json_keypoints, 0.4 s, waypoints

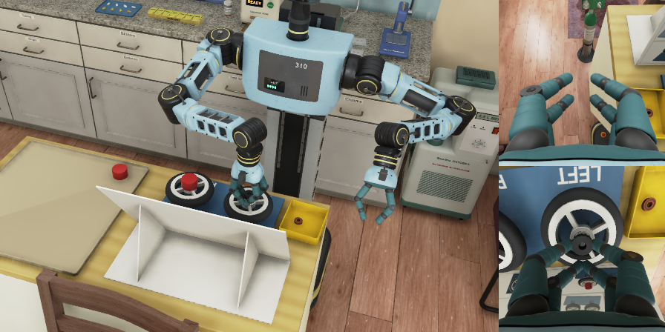R 478 -7 106, 0 0 -100, 6 100 0, 22, tips 19 -18 131, 19 20 131, -19 7 130, -19 -4 131. L 469 333 141, 65 -1 -76, -1 -100 0, 24, tips 19 20 130, 19 -21 131, -19 -20 131, -19 20 131. Base. Camera 1494 293 1112, -73 -21 -64, -31 95 4
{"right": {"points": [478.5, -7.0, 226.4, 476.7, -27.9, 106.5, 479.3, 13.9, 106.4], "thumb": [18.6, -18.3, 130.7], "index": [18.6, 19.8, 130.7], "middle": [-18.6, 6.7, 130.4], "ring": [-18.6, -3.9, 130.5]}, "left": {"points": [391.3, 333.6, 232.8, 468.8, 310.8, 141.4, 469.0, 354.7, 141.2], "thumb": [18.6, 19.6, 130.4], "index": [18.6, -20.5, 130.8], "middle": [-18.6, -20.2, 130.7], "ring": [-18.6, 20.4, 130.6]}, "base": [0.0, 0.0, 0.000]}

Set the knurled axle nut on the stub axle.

{"right": {"points": [478.6, -1.5, 224.7, 482.1, -26.0, 104.8, 474.0, 22.5, 104.7], "thumb": [18.5, -22.8, 130.8], "index": [18.6, 24.7, 130.8], "middle": [-18.6, 11.1, 130.6], "ring": [-18.6, -9.0, 130.8]}, "left": {"points": [391.4, 333.3, 232.9, 468.9, 310.4, 141.5, 469.1, 354.6, 141.3], "index": [18.6, -21.2, 131.1], "middle": [-18.6, -20.4, 130.6], "ring": [-18.6, 21.0, 130.5]}, "base": [-0.1, -0.2, 0.000]}
